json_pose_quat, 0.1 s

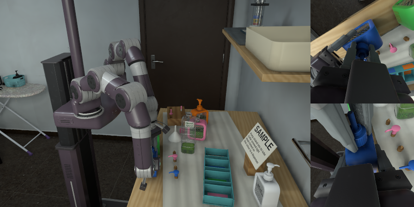R 331 -199 75, -8 87 -49, 100 9 0, 58. L 329 -186 126, 0 0 -100, 61 79 0, 30. Base. Camera 518 -1069 742, -16 90 -40, 99 17 -3
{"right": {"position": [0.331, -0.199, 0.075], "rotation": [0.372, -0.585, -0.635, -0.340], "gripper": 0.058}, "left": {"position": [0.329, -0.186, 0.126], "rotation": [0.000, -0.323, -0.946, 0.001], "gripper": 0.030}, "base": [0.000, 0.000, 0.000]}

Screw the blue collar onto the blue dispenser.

{"right": {"position": [0.330, -0.199, 0.075], "rotation": [0.377, -0.576, -0.643, -0.335], "gripper": 0.078}, "left": {"position": [0.329, -0.185, 0.125], "rotation": [0.001, -0.339, -0.941, 0.001], "gripper": 0.048}}
